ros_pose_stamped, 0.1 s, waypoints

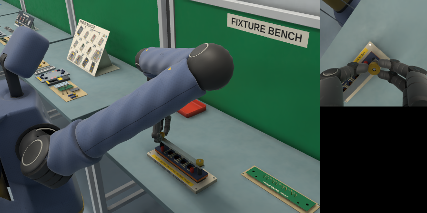R 543 -84 95, 0 0 -100, 71 71 0, 21, tips 0 -23 159, 15 20 159, -15 21 160. Base. Camera -38 -1177 927, 41 77 -49, 87 -50 -5
pose: {position: {x: 0.5428, y: -0.0840, z: 0.0946}, orientation: {x: 0.382, y: 0.924, z: -0.001, w: 0.001}}
gripper: {position: 0.0206}
thumb: {thumb_x: 0.0000, thumb_y: -0.0230, thumb_z: 0.1586}
index: {index_x: 0.0152, index_y: 0.0196, index_z: 0.1595}
middle: {middle_x: -0.0152, middle_y: 0.0205, middle_z: 0.1601}
base: {forward: 0.0000, left: 0.0000, turn_left: 0.000}

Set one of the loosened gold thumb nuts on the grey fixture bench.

pose: {position: {x: 0.5448, y: -0.0849, z: 0.0949}, orientation: {x: 0.051, y: 0.999, z: -0.003, w: 0.003}}
gripper: {position: 0.0046}
thumb: {thumb_x: 0.0000, thumb_y: -0.0169, thumb_z: 0.1551}
index: {index_x: 0.0152, index_y: 0.0164, index_z: 0.1580}
middle: {middle_x: -0.0152, middle_y: 0.0163, middle_z: 0.1575}
base: {forward: 0.0001, left: 0.0005, turn_left: 0.000}
